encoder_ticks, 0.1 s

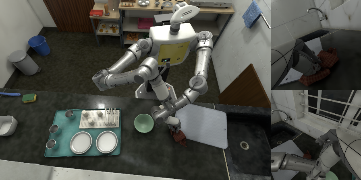R joints 69 66 -23 109 -91 88 -116, 538 -154 417, -9 47 -88, 100 6 -7, 104, tips 9 -10 133, 25 112 135, 7 113 135, -11 113 131. L joints 91 -4 -102 53 -119 106 -26, 630 -56 23, 37 24 -90, -24 -91 -34, 0, tips 17 -43 134, 26 -57 137, 4 -54 137, -11 -51 129. Torso joints 705. Base. Camera 887 -396 1137, -51 7 -86, 15 99 -1
2836,2797,1782,3286,1011,3052,724,104,9,-10,133,25,112,135,7,113,135,-11,113,131,3082,2008,887,2655,695,3260,1752,0,17,-43,134,26,-57,137,4,-54,137,-11,-51,129,705,0,0,2048

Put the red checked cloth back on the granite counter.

2840,2792,1777,3283,1009,3053,726,104,9,-10,133,25,112,135,7,113,135,-11,113,131,3077,2026,885,2672,699,3252,1762,0,21,-78,116,19,-32,125,6,-40,129,-11,-51,129,704,0,0,2048
